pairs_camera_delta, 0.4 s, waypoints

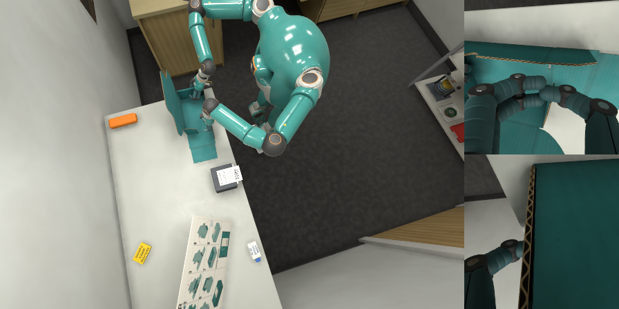R -238 -349 1278, -51 36 78, 23 93 -28, 10, tips 0 -13 129, 12 14 130, -12 14 131. L -129 -170 1136, -18 12 98, 19 98 -8, 0, tips 0 6 128, 12 -3 130, -12 -3 130. Base. Camera 1145, -1 -29 -96

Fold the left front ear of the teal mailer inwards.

R: position x=+0 y=-2 z=-6 grip=+17 thumb thumb_x=+0 thumb_y=-10 thumb_z=+0 index index_x=+0 index_y=+6 index_z=+0 middle middle_x=+0 middle_y=+7 middle_z=+0 | L: position x=+35 y=+26 z=+1 rotation rx=+0.1 ry=+0.2 rz=+0.0 thumb thumb_x=+0 thumb_y=-1 thumb_z=-1 index index_x=+0 index_y=+0 index_z=+0 middle middle_x=+0 middle_y=+1 middle_z=+0 | base forward=+0 left=+0 turn_left=+0.0
